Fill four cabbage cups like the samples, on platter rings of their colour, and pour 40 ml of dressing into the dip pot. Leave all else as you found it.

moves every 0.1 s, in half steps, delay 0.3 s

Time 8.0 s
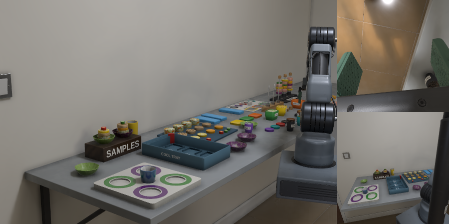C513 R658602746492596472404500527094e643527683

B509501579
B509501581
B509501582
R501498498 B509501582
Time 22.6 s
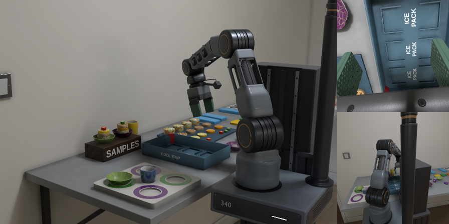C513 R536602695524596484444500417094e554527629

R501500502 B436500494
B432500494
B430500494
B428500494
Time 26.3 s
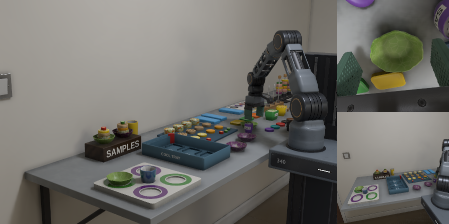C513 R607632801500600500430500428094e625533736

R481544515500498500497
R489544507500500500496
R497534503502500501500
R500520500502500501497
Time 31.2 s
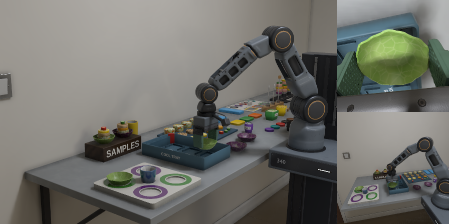C513 R532624659500600500437501422086e599527677

R486498477
hold
hold
hold
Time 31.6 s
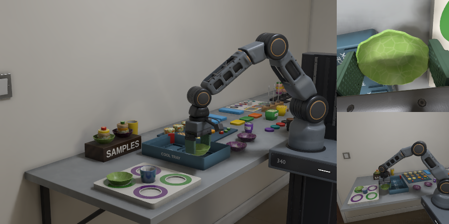C513 R524624644500600500438500422086e593532671

hold
B501500500
B509500500
B524500500
B539500500
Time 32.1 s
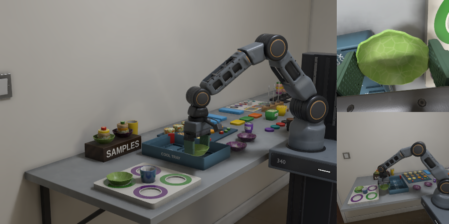C513 R524624642500600500438500422086e592533670

B550500500
B553500500
B548500500
B538500500
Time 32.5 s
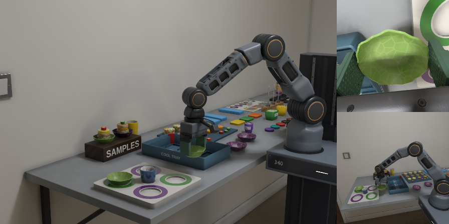C513 R518624636500600499438499422086e587533663

B523500500
hold
hold
hold
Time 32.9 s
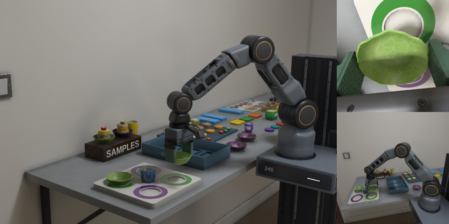C513 R506624619500600500438500422086e574533647

hold
hold
hold
hold
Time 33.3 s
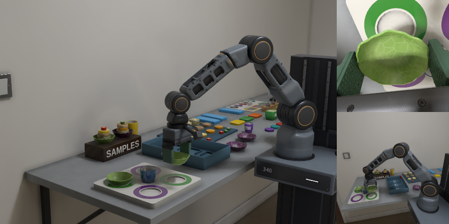C513 R505624618500600499438499422086e573533646

hold
R499518498
R495536494
R495554494
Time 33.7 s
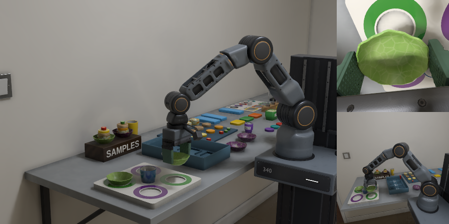C513 R505624618500600500438500422086e573533646

R498562499
R502556501
R500542500500500500510
R500522500
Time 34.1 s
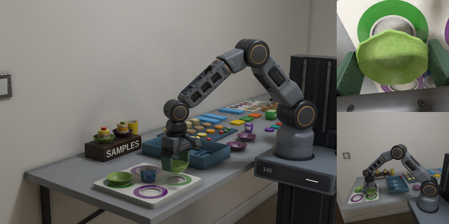C513 R504632617500600500438500422086e570536644

hold
hold
R500500500
hold
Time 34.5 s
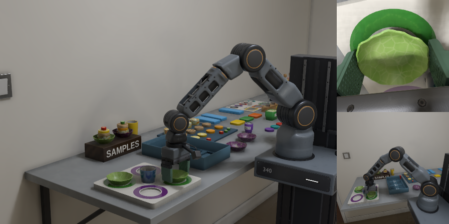C513 R504640617500600500438500422088e566539643

hold
R500500500
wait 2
R500482500
R501462502
R505444510
R512442522
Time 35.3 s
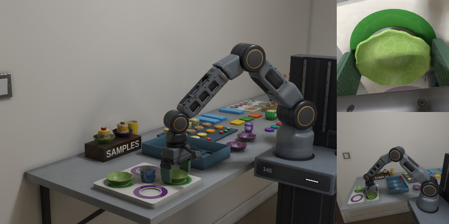C513 R504640617500600500438500422094e566540643

R528458546
R543482572
R550494589
R555498594
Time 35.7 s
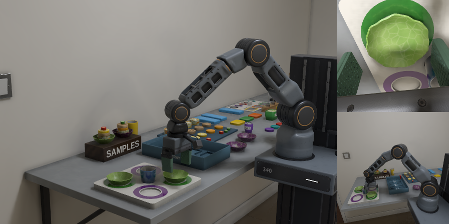C513 R505630619500600500438499422094e571534645

R559500595
R560500596
R560500596
R560500596
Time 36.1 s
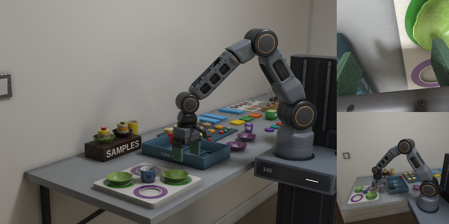C513 R517628639500600499438499422094e583525656

R559500595
R559500594
R561500594502500501500
R561500594
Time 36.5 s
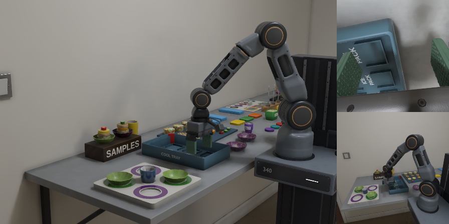C513 R528628657500600499438499422094e591521662

R565500595
R564500593
R565500593
R564500593
